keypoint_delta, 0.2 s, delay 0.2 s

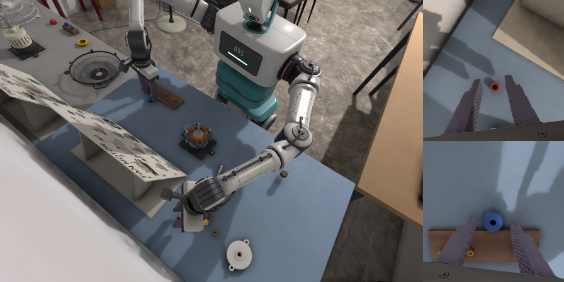R -221 724 674, 0 100 0, -71 0 70, 56. L -56 727 146, -33 94 -2, -7 0 100, 38. Base. Camera 1715, 7 85 52, 100 -8 0

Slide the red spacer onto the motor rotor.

R500500500 L497520501500500499500500499 B500500500
